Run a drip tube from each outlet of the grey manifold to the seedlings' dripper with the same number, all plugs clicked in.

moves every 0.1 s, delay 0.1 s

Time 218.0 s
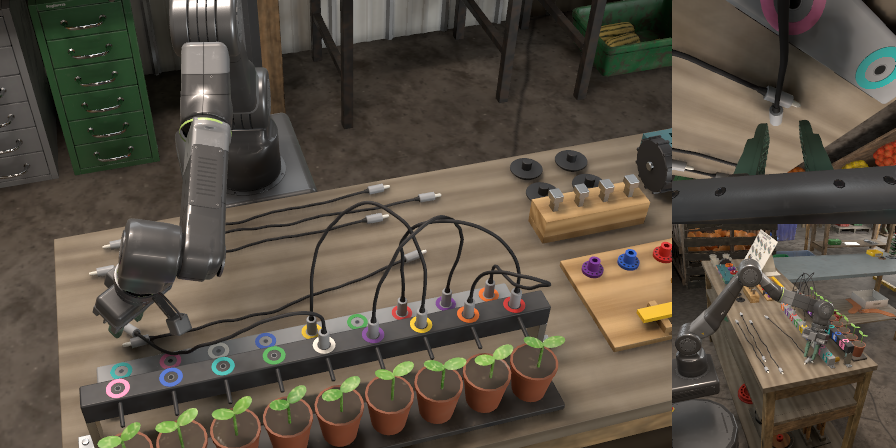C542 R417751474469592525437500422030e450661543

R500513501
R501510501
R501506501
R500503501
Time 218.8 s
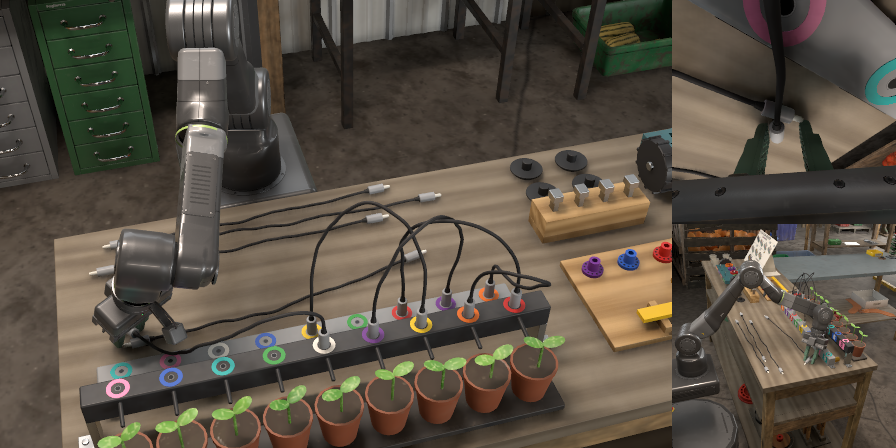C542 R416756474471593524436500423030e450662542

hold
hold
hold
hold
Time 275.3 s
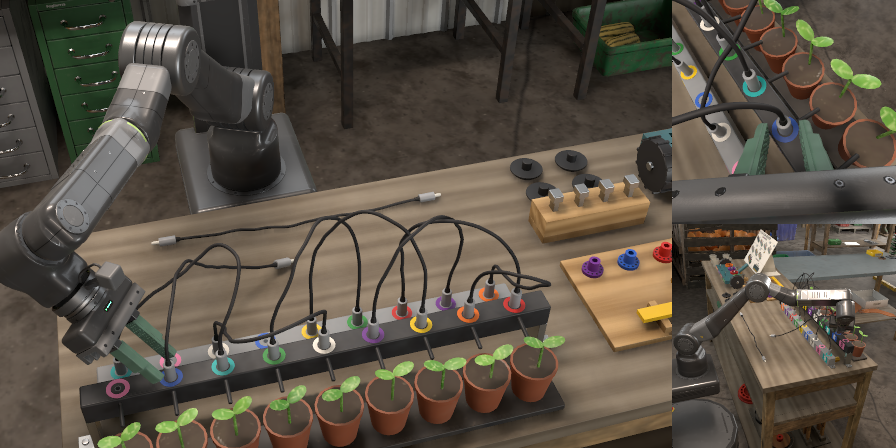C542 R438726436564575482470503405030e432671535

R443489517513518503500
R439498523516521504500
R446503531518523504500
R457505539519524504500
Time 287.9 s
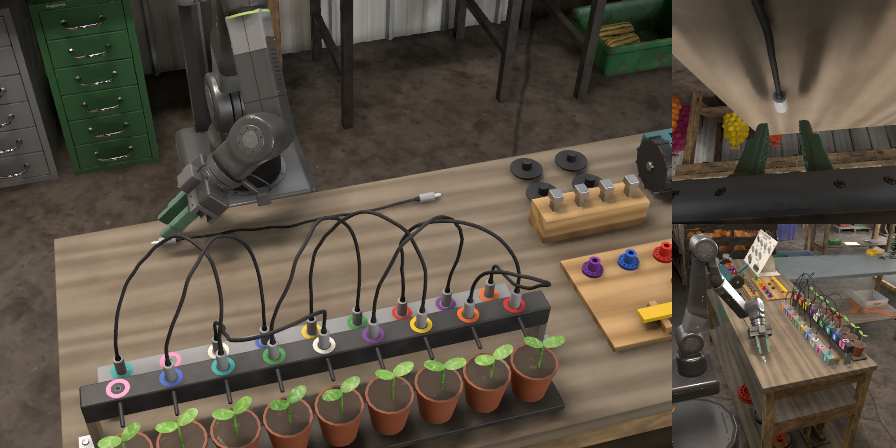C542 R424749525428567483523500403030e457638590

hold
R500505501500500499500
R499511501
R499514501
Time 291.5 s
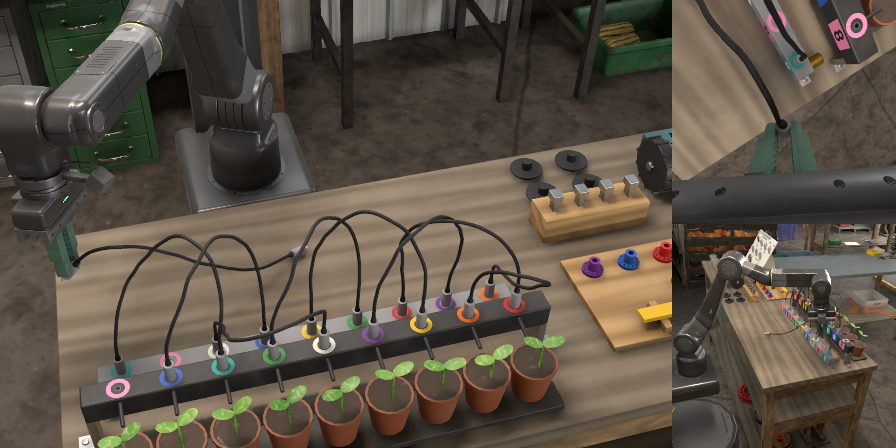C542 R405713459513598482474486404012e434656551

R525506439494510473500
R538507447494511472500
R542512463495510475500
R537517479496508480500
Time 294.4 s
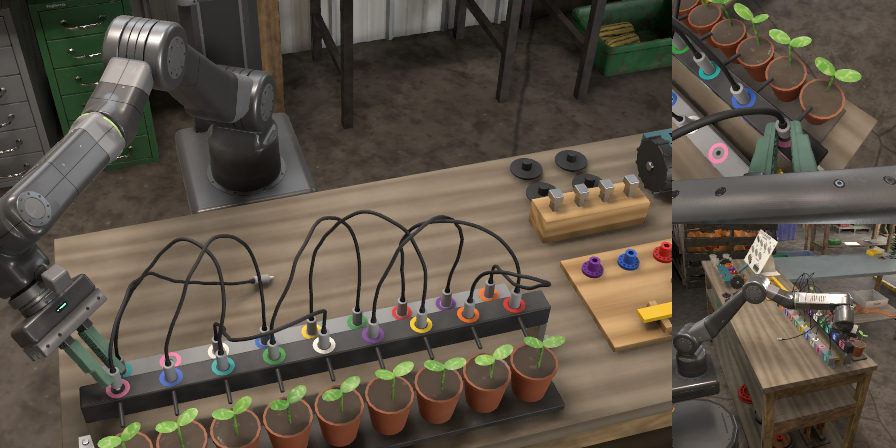C542 R425728431558574465449499414012e428670536

R501519501502500502500
R501522501
R501522501
R501517501
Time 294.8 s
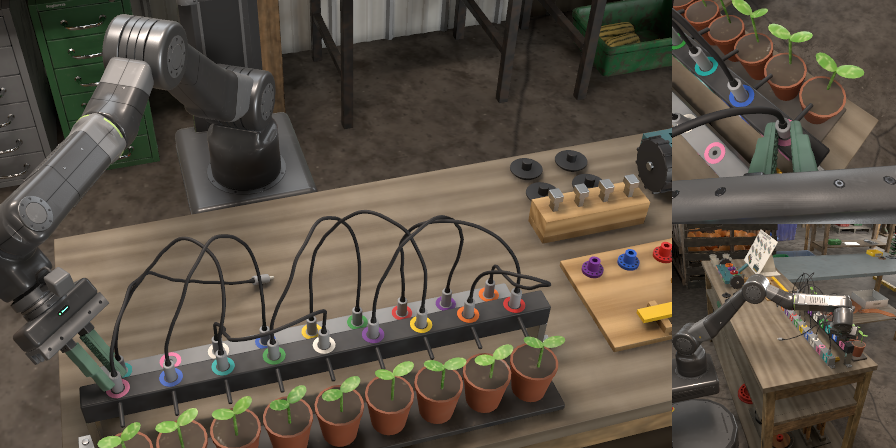C542 R425729431558573464449498414013e428670536

R501508501503499502500
R501499501503499501500
R501497501
hold
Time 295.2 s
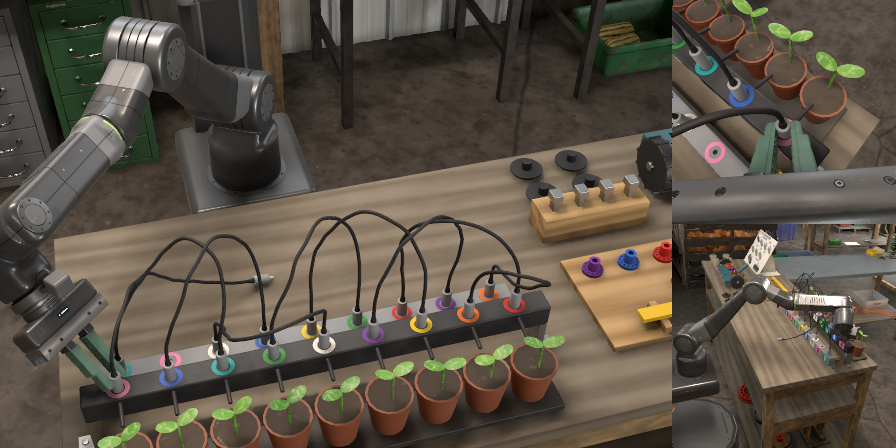C542 R425729430558574466450500414012e428671536

hold
hold
R500497502499500500518
hold
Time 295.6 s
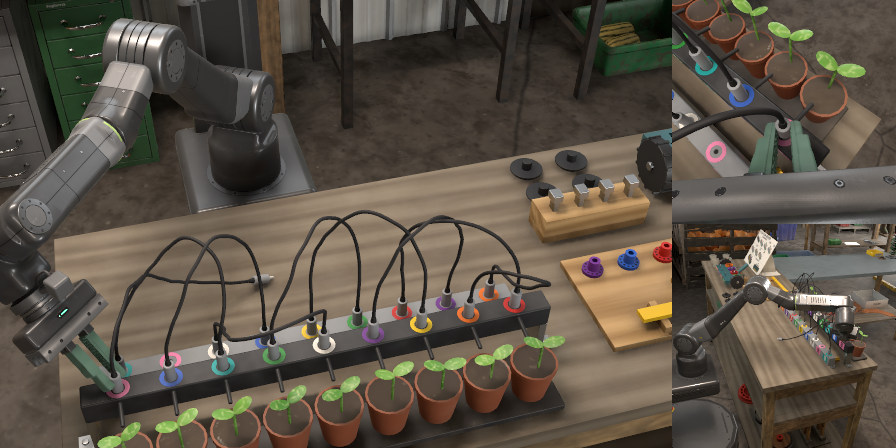C542 R425729430558574466450500414012e428670536

hold
hold
hold
hold
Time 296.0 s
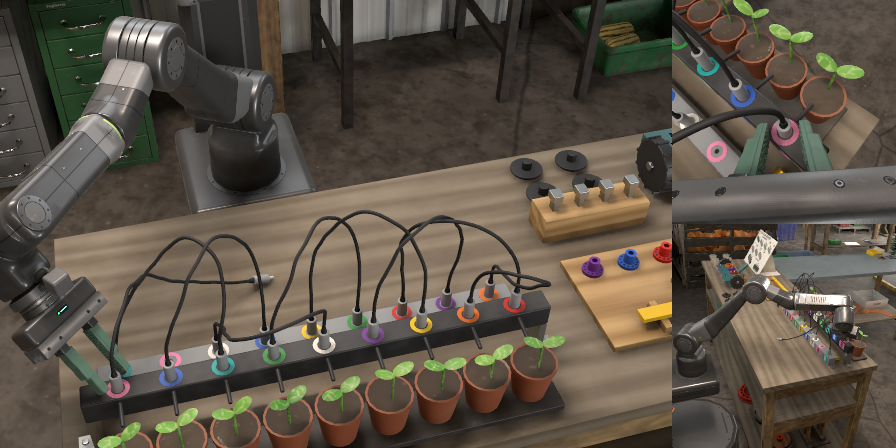C542 R425728431558574466450500414030e428670536

R497496503501501500500
R490489507503503500500
R475482514506508500500
R458478520510513501500
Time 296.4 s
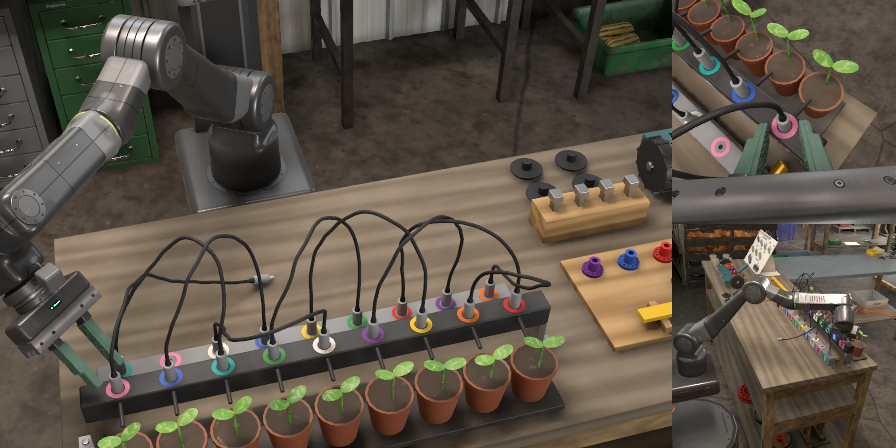C542 R420725433556576466445504417030e426669538

R449480527515518501500
R449486533518522501500
R460492539520524501500
R474496546520524500500
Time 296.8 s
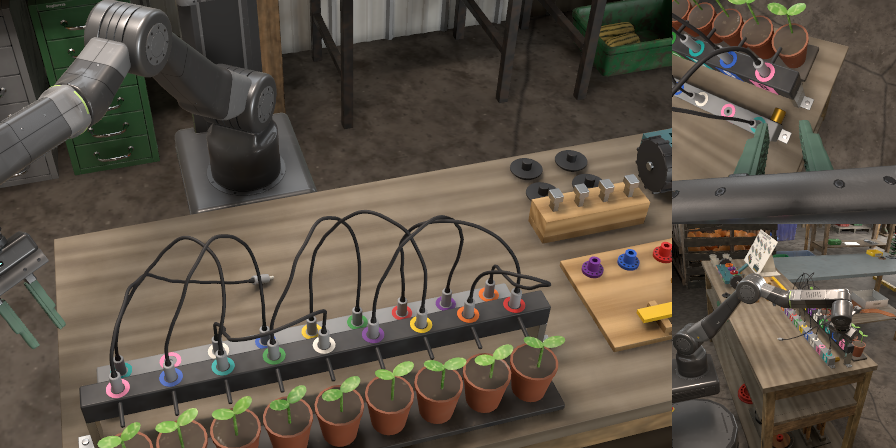C542 R399718446545584471422521441030e421665544

R491500552520524500500
R507503559520524501500
R521506561520523501500
R532509559520522501500
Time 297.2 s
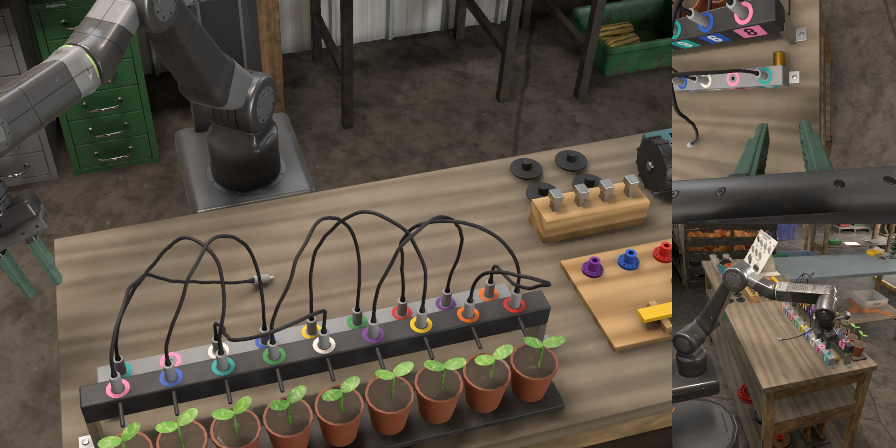C542 R398719467537591481409532475030e425656555

R542512553520522501500
R549514547520523501500
R555516540520523501500
R559517532520523500500
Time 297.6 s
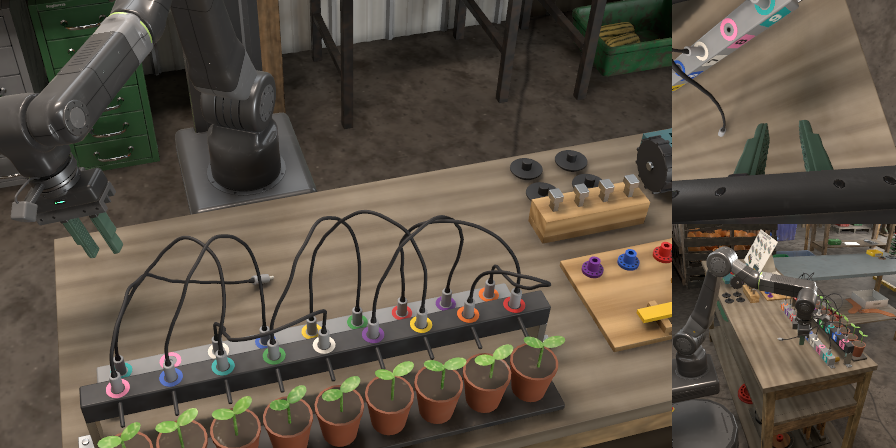C542 R418726490531595498407530522030e439644573

R562518525519523500500
R563518519519522500500
R565518513519521500500
R566518508518521500500
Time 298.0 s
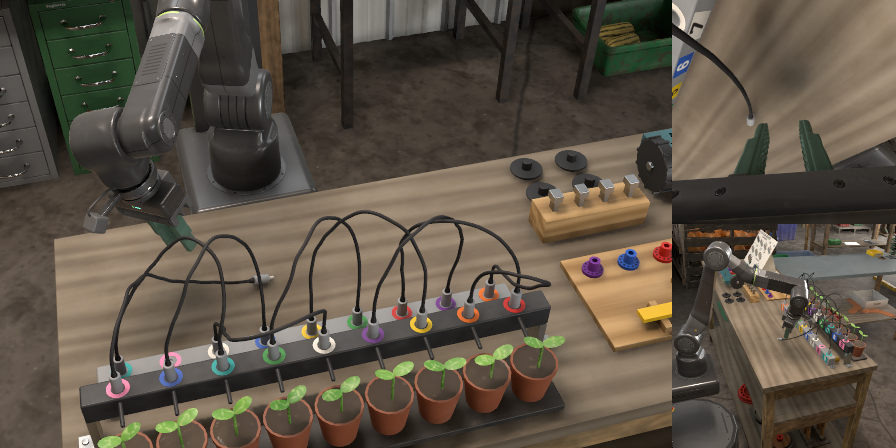C542 R445734499532594515420518558030e447642574

R560521506516520500500
R549525504514518500500
R533525502511514499500
R516522501507509499500
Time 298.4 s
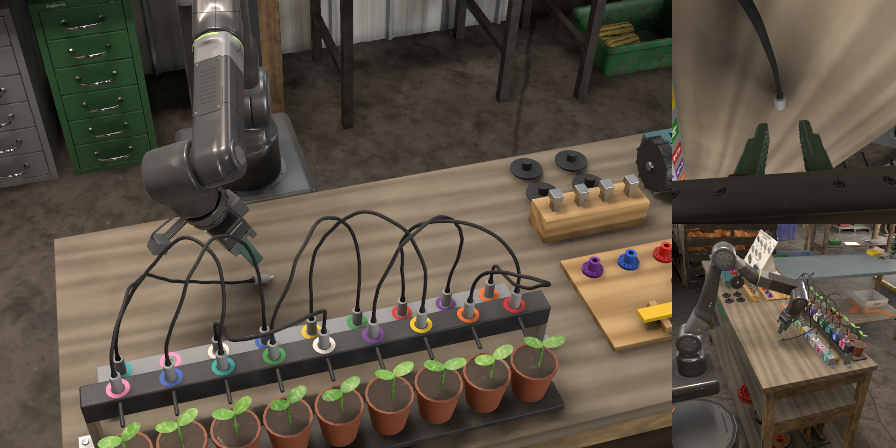C542 R466744501536590525438502579030e453645567

R505514501504504500500
R501506501501501500500
hold
hold
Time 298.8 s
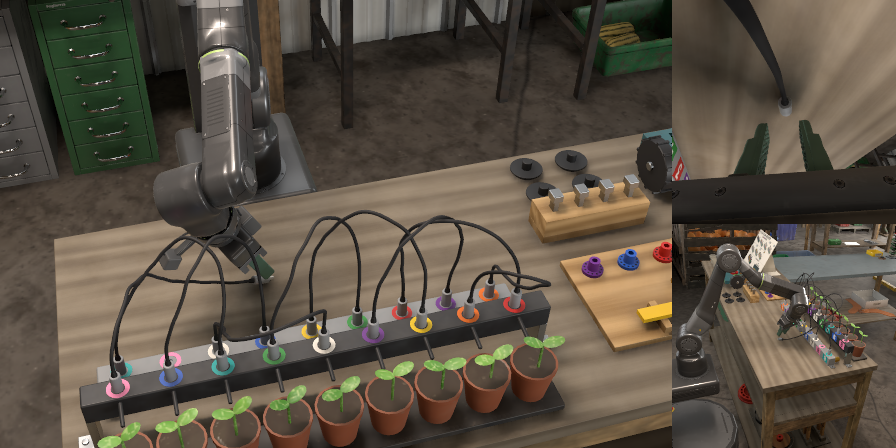C542 R467748501537589527441500581030e454646565

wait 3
R499499500
hold
R499500501
hold
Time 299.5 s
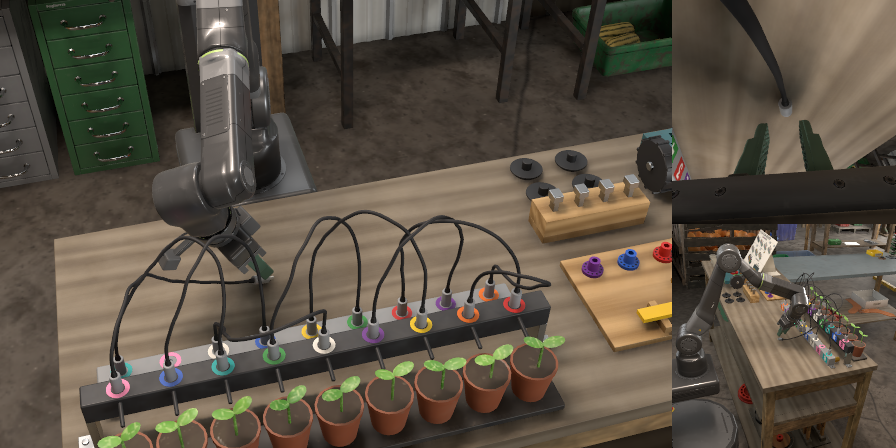C542 R467748501537589527441500581030e454647565

hold
R500505501
R500510502499501501500
R499514503499501502500
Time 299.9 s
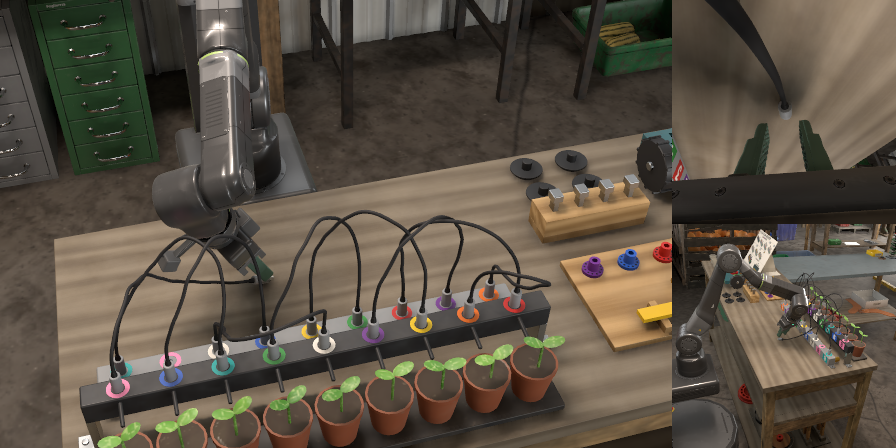C542 R467750501537589527441500581030e454647564

R499514503
R500511502499500501500
R500507502
hold
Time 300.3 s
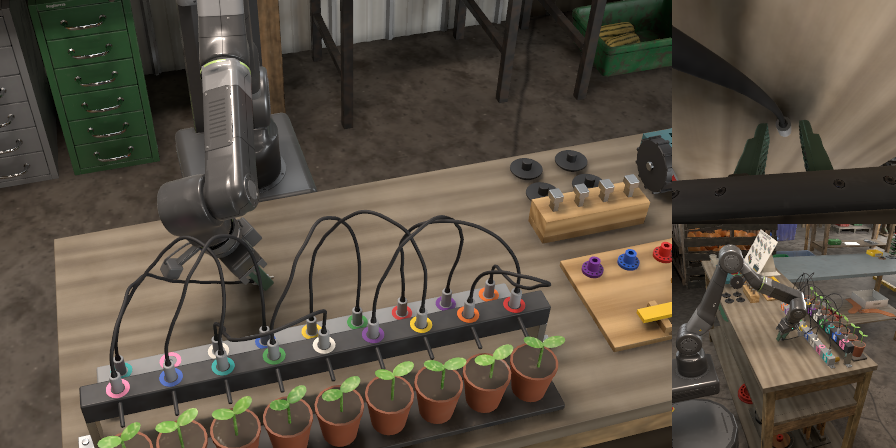C542 R467755502535590525442500581030e454648563

hold
R500499500500500500470
hold
hold
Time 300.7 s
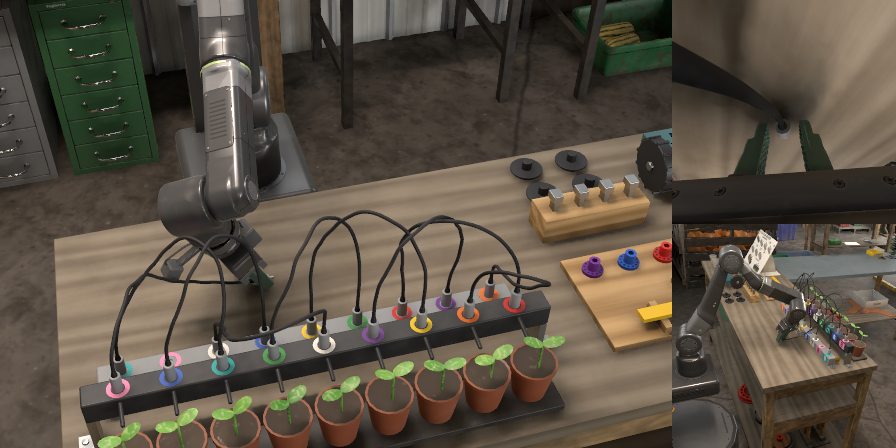C542 R467755502535590525442500581029e454648562

hold
hold
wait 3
R500489501498500501500
R498479499496498503500
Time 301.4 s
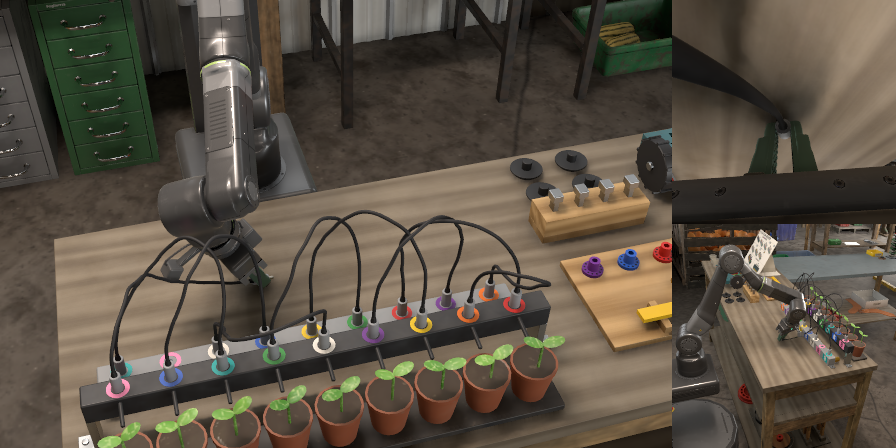C542 R467754502535590525442500581012e454647564

R490477490490494507500
R482482479485490511500
R475492470481488514500
R471500464479488516500
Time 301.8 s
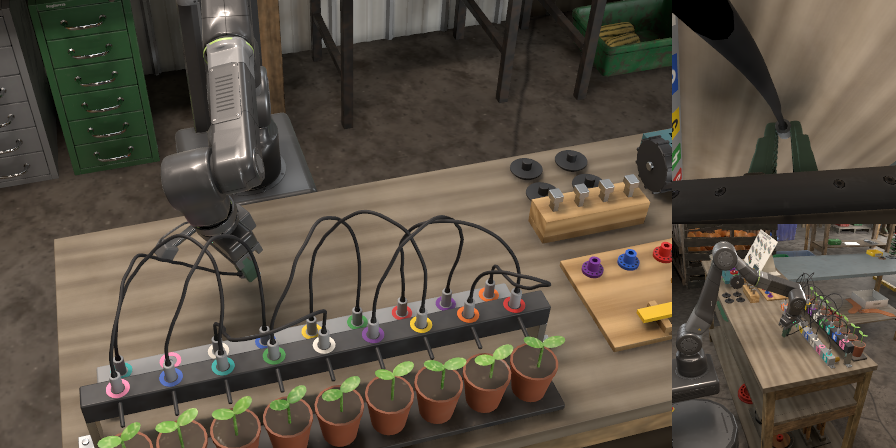C542 R460747493519598509431507572012e455644569

R471500461478487516500
R472496460478486516500
R474490461478487516500
R476485461477487516500
